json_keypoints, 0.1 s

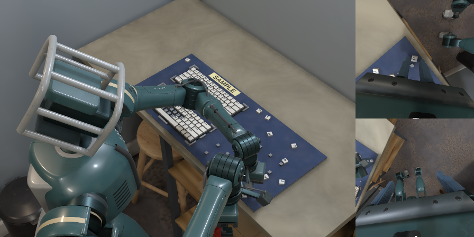R 390 -146 289, 0 0 -100, 0 -100 0, 110. L 447 131 39, 0 0 -100, -98 18 0, 24. Base. Camera 385 -846 1395, -8 68 -72, 100 4 -7
{"right": {"points": [390.2, -146.0, 408.6, 390.2, -80.9, 288.6, 390.2, -210.9, 288.5]}, "left": {"points": [447.2, 130.8, 159.2, 425.0, 134.7, 39.3, 468.3, 127.0, 39.1]}, "base": [0.0, 0.0, 0.000]}

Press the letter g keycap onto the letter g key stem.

{"right": {"points": [390.2, -146.1, 408.6, 390.2, -81.0, 288.6, 390.1, -211.0, 288.5]}, "left": {"points": [446.4, 131.4, 159.2, 424.4, 135.1, 39.2, 467.7, 127.5, 39.1]}, "base": [-0.1, 0.0, 0.000]}
